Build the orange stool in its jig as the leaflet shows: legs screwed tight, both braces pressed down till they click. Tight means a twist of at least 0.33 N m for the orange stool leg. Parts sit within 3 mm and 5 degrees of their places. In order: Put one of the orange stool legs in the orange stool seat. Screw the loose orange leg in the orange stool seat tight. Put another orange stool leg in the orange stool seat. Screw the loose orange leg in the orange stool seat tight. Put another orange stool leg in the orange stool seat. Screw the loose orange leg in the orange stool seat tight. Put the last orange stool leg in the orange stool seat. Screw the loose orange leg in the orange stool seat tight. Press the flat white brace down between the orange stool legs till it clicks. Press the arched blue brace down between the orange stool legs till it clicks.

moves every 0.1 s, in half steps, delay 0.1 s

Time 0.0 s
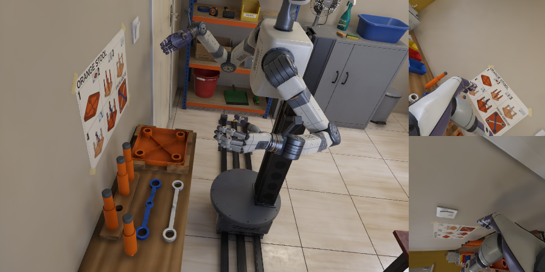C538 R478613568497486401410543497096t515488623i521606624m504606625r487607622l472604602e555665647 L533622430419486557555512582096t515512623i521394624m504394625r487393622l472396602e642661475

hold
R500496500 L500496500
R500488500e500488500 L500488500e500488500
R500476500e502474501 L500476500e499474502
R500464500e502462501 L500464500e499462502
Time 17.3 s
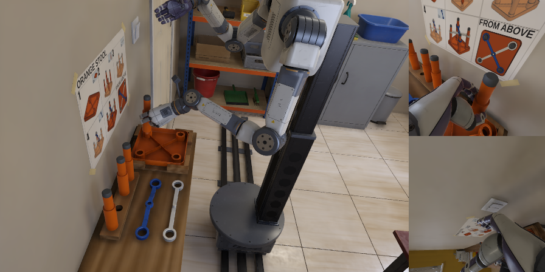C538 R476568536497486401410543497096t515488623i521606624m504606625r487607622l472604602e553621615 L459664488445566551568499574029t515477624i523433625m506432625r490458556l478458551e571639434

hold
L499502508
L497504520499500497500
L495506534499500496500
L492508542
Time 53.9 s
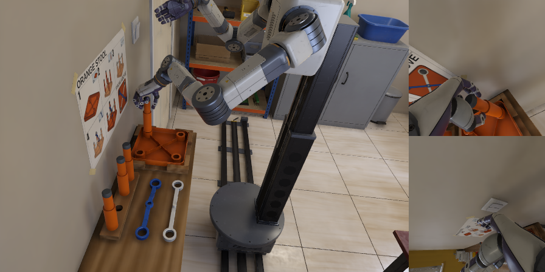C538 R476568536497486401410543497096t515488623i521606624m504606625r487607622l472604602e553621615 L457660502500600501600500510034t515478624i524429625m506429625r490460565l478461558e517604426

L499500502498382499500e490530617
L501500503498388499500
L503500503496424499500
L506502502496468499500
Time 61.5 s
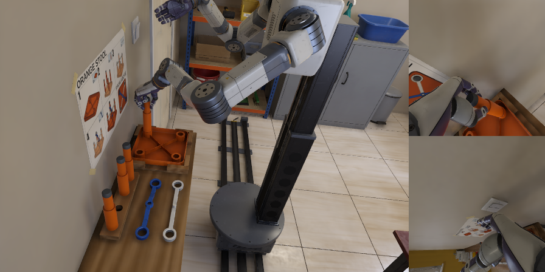C538 R476568536497486401410543497096t515488623i521606624m504606625r487607622l472604602e553621615 L456660501500600499597500476016t524469623i523434625m506441624r490458556l478458551e516599421

L501506503501574498500
L501504503501542498500e489468488
Lt484471487i499521493m500506497
hold
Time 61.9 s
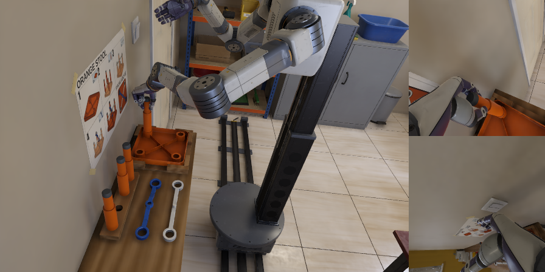C538 R476568536497486401410543497096t515488623i521606624m504606625r487607622l472604602e553621615 L456660501500600499582500443015t524469623i523433625m506443623r490458556l478458551e514592417

hold
L502504505501524498500i497519494
L502504505501542498500
L502504505501534498500
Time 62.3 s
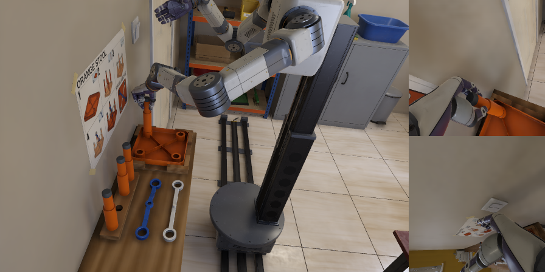C538 R476568536497486401410543497096t515488623i521606624m504606625r487607622l472604602e553621615 L456660501500600499578500438014t524468623i525433625m505443623r490458556l478458551e514590416

Li497521493m501504498
hold
hold
hold
L502504505501522498500
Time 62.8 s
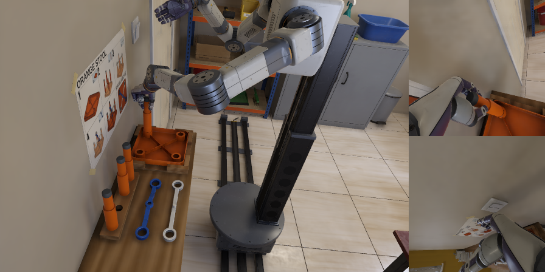C538 R476568536497486401410543497096t515488623i521606624m504606625r487607622l472604602e553621615 L456660501500600500569500428014t525467623i523433626m505444623r490458556l478458551e513588416

L502504505501536498500
L502504507500530500500i498522492m501502499
hold
hold
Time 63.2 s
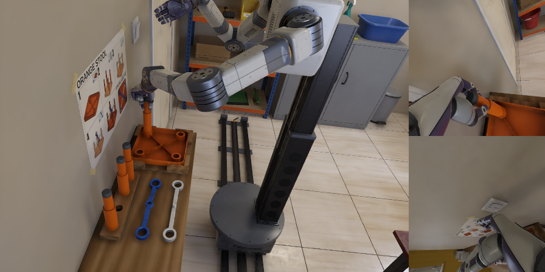C538 R476568536497486401410543497096t515488623i521606624m504606625r487607622l472604602e553621615 L455661501499600500558500418012t528467623i523433626m505446623r490458556l478458551e512586416

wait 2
L504504506499504497500t489486495i500512497
L505504504499498497500t499500500i500500501m500499500
L506504506499474497500t499502500i500498500m500498500e513526500
L506504506499448497500t498504500i500496499m500495500e528562503
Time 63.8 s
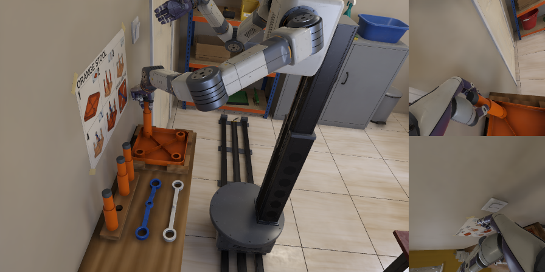C538 R476568536497486401410543497096t515488623i521606624m504606625r487607622l472604602e553621615 L455661501499600500557500418013t529467623i523432626m505446623r490458556l478458551e512586416

L507504504499428497500t495511501i500490499m500485501r500501502l500501501e540588514
L504502501500408500500t490521501i500483499m500476502r500503503l500501504e534586531
L499500502499392502500t490517501i501490500m501475502r500502506l500501503
L497498501499384502500t492509500i501497500m501483501r500501504l501501505
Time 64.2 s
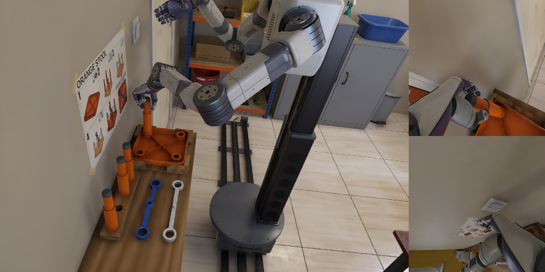C538 R476568536497486401410543497096t515488623i521606624m504606625r487607622l472604602e553621615 L457661502501600500588499453037t524479624i523421625m505431624r490459558l478459553e518600419

L497500501497382501500m501495501r500500503e494548591
L498500499497380501500t498500500m501502501r500500502l501501504
L498494499497388501500r500500502
L502478501497426501500t499500500m500502500r500500502
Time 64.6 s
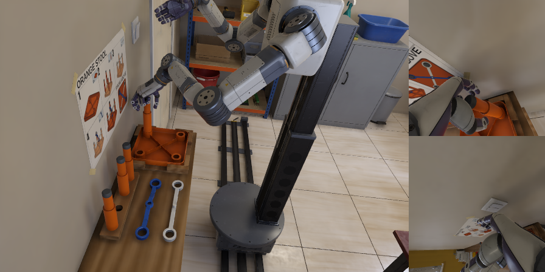C538 R476568536497486401410543497096t515488623i521606624m504606625r487607622l472604602e553621615 L456661502501600500595499532055t516488624i524418625m506417625r490460563l479461558e518611435

L503460497497468501500r500500502l500500501
L506448477501488504500r500500502e492486480
L511450455506492508500
L519476424512490515500
